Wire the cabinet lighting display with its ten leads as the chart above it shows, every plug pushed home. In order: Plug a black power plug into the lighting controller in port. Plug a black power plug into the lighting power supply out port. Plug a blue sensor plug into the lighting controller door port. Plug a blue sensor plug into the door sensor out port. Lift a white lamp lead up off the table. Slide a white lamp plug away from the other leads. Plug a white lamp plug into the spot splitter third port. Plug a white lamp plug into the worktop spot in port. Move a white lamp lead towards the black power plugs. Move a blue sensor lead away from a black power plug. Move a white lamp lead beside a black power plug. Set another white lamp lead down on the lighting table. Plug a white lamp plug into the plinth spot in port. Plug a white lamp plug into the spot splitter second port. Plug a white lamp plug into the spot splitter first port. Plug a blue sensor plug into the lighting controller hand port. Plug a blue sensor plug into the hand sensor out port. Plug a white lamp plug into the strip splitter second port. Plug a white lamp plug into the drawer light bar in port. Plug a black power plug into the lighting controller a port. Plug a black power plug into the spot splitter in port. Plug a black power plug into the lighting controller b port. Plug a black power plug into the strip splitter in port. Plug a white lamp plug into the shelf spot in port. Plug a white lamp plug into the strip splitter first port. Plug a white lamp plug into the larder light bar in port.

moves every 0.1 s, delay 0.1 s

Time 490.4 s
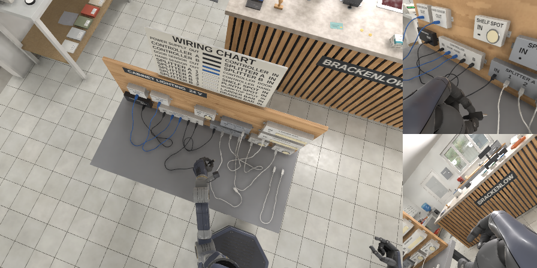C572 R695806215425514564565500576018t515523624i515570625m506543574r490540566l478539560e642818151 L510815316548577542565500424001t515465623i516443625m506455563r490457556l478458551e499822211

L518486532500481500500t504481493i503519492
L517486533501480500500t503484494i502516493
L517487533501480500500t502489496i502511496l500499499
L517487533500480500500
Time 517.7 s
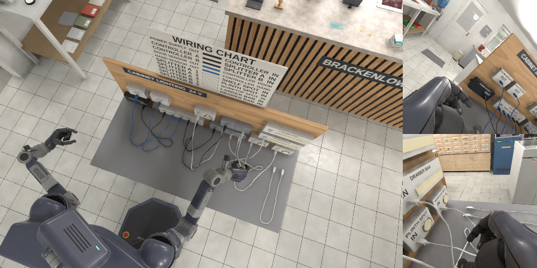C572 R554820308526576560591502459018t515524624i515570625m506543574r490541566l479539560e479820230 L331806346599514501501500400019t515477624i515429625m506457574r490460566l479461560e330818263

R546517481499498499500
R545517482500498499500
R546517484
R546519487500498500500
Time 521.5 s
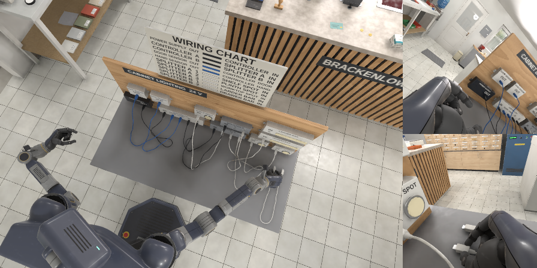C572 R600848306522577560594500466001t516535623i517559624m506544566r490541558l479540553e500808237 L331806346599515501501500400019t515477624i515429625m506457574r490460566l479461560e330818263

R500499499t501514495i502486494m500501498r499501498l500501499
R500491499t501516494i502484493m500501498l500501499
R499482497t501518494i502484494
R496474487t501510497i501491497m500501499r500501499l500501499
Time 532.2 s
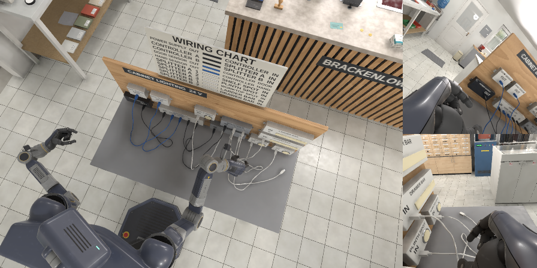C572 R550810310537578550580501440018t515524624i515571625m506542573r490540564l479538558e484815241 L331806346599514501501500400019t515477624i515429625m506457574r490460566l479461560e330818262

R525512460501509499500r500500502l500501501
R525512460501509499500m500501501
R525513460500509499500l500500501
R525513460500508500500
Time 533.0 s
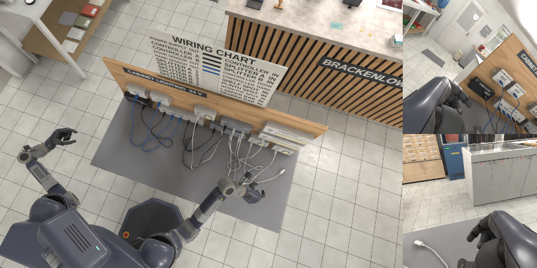C572 R572821276550577539562500422018t515524624i515571625m506544574r490540566l478539560e481820229 L331806346599514501501500400019t515477624i515429625m506457574r490460566l479461560e330818263

R512505480501504500500
R506503489
hold
hold
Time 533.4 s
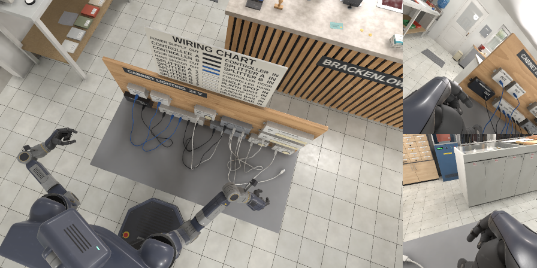C572 R575822271552577538559500419018t515524624i515571625m506544574r490540566l478539560e480820228 L331806346599515501501500400019t515477624i515429625m506457574r490460566l479461560e330818263

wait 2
B501500500
B509500500
R500500499 B521500499
B533501498
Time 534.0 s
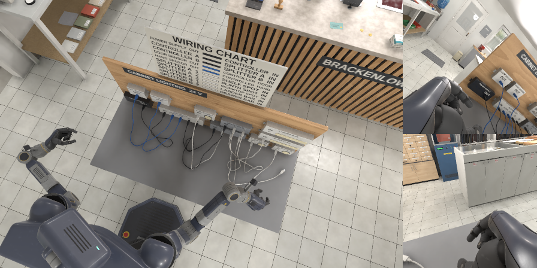C572 R576822272552576539559501419018t515524624i515571625m506544574r490540566l478539560e482820231 L332806347599514501501501400019t515477624i515429625m506457574r490460566l479461560e331818267

R502502504499501500500 B537501498
B533501499
R500500500 B520500499
hold
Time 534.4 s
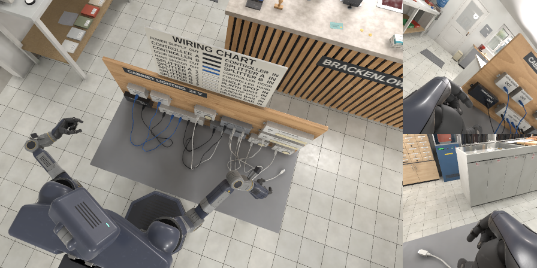C572 R582823288552577537558499419018t515524624i515571625m506544574r490540566l478539560e486820244 L338807364599515500500499400019t515477624i515429625m506457574r490460566l479461560e336818280

hold
hold
hold
hold
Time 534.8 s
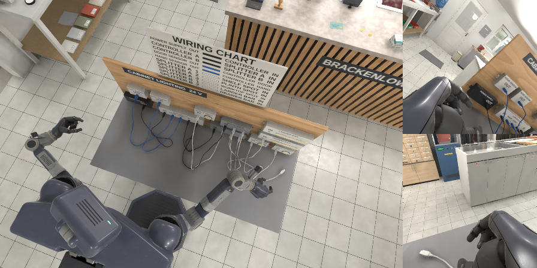C572 R581822284552576538558500418018t515524624i515571625m506544574r490540566l478539560e486820243 L337805361599514501501501400019t515477624i515429625m506457574r490460566l479461560e336818279

hold
hold
hold
hold
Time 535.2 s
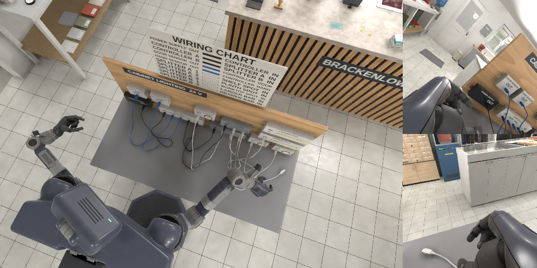C572 R582822287552577537558500419018t515524624i515571625m506544574r490540566l478539560e486820244 L338806363599515500500500400019t515477624i515429625m506457574r490460566l479461560e336818279

hold
R509504506
R519509513
R527512518
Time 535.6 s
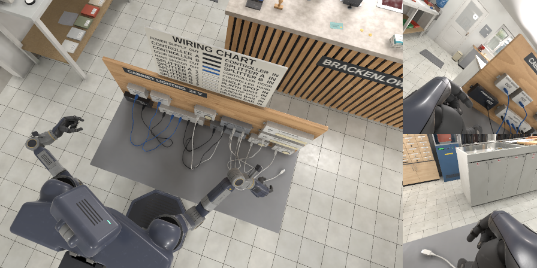C572 R584823288552577537558500419018t515524624i515571625m506544574r490540566l478539560e489819246 L338806362599514500500500400019t515477624i515429625m506457574r490460566l479461560e336818279

R532514521
R535516523500499500500
R535518524
R530521521
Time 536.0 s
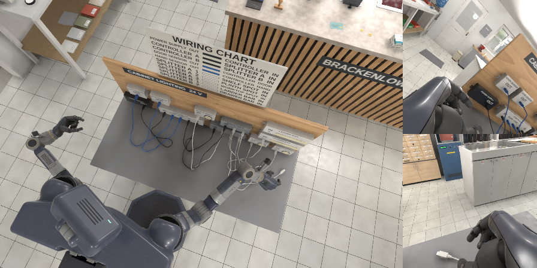C572 R599830298552577537559500419018t515524624i515571625m506544574r490540566l478539560e499812253 L338806362599515500500500400019t515477624i515429625m506457574r490460566l479461560e336818279

R524522516
R514522508
R505519502
R500511500
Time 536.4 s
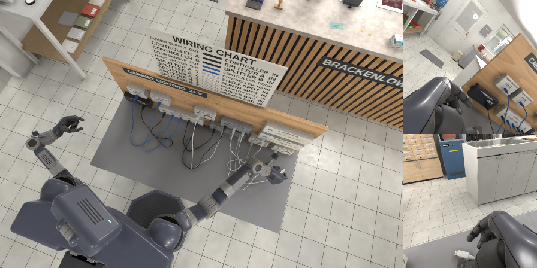C572 R607840304552577537559500419018t515524624i515571625m506544574r490540566l478539560e504808257 L338806363599515500500500400019t515477624i515429625m506457574r490460566l479461560e336818279

hold
R499500499
hold
hold
R503503497501499500500
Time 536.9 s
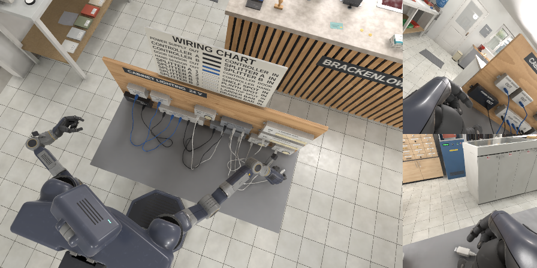C572 R607842304552577537559500419018t515524624i515571625m506544574r490540566l478539560e504808257 L338806362599515500500500400019t515477624i515429625m506457574r490460566l479461560e336818279

R506506496
R505509497500499500500t500506499i500494499m500500499r500500499l501500499
R502510499t500503500i499497500m499500500r500501500l501500500
R500510499t500504499i500496499m499500500r500500499
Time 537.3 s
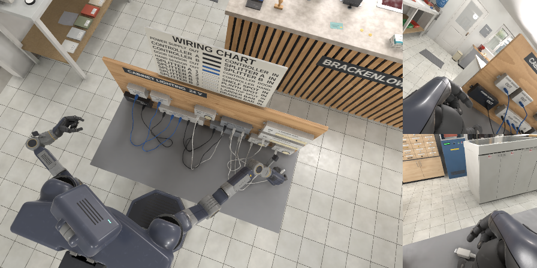C572 R609846303551577538560500420015t515526624i515568625m506544574r490540566l479539559e505807257 L338806362599515500500500400019t515477624i515429625m506457574r490460566l479461560e336818279

R499507499t501511498i501490498m500500498r500500498l500501499
R499503499t500503500i500497500m501500500r500499500l500501500
Rt501509498i501490498m501500498r500500498l500500498
R500500499t499494501i499505501m500500502r500500501l500500501
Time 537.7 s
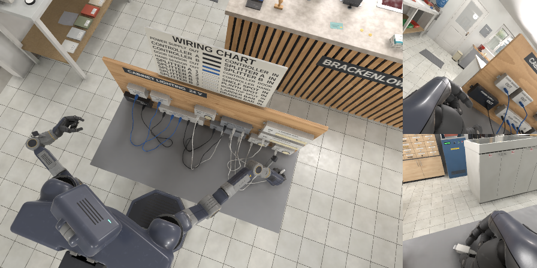C572 R609848303551577539560500420004t516533623i516562624m506543573r490540565l479540559e505807257 L338806362599515500500500400019t515477624i515429625m506457574r490460566l479461560e336818279

Rt499500501i500499501
Ri500500501l500500501
Rt500509498i501490497m500500498r500501498l500500498
Rt501519493i503480492m500500497r500500497
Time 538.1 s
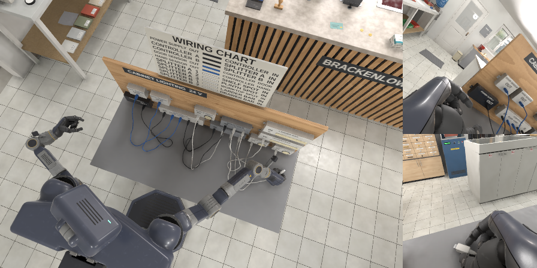C572 R609848303551577539560500420004t516533624i516561625m506543574r490540565l479539559e505807257 L338806362599514500500500400019t515477624i515429625m506457574r490460566l479461560e336818279

Rt501519493i503482493m500500497l501500497
Rt500510497i501491497m500500497r500500497l501501498
Rt500508498i501493498m500500497r500500497l501501498
Rt500507498m500500497l500500498
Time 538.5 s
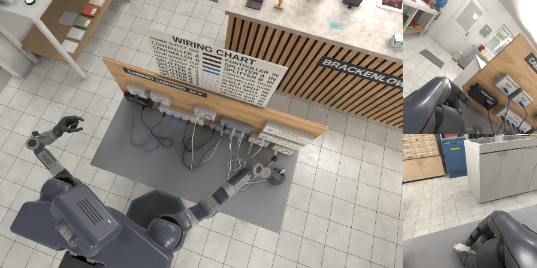C572 R609848303551577539560500420001t516535623i516558624m506544570r490540562l479540556e505807257 L338806362599514500500500400019t515477624i515429625m506457574r490460566l479461560e336818279

Ri501493498m500500497r500500497l500500498
R500495499t500509498i501492498m500500497l500500498
R500487499500499500500t500509497m500500497r500501497l500501498
R500476499500497500500t500510497i501491497m500500497l500501498
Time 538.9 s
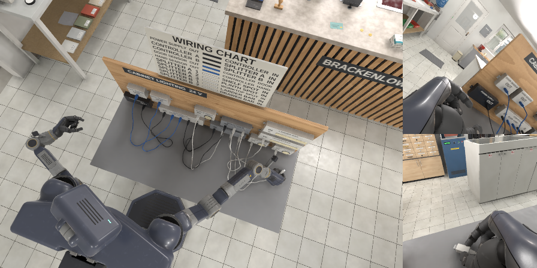C572 R609846303551577539560500420001t515535624i516559625m507544566r490540558l479540553e505807256 L338806363599515500500500400019t515477624i515429625m506457574r490460566l479461560e336818279

R498466499500494500500i502490497m500500497
R493459502500491500500m500501498r499501499l500501498e498505492
R484457507500490500500e496505492
R478457510500489500500t502511497i502488496m500501499r499501499
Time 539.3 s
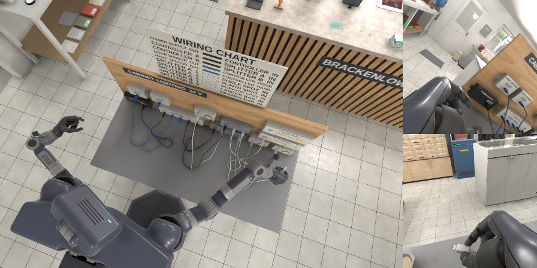C572 R606829305546577544569500428001t515535623i516559625m507545564r490542557l478542551e504809254 L338806362599515500500500400019t515477624i515429625m506457574r490460566l479461560e336818279

R475457512500488500500t502514496i502486495r500502499
R474458513500488500500t502516494i502483493
R473459513500489500500t503519493i503481492
R473459513501489500500t503521491i504479490
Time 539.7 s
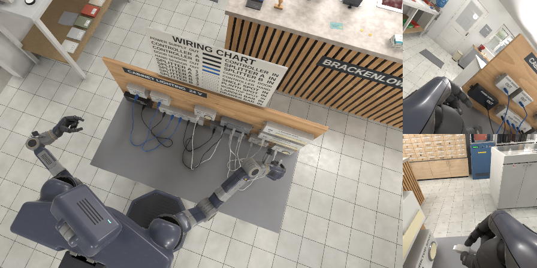C572 R594811311538577552581500441001t515536624i516558625m507545563r490543556l478542550e502810254 L338806362599515500500500400019t515477624i515429625m506457574r490460566l479461560e336818279

R473458514501488500500t503523490i504476489
R473459515500488500500
R473459516500489500500e511489509
R474460517500489500500
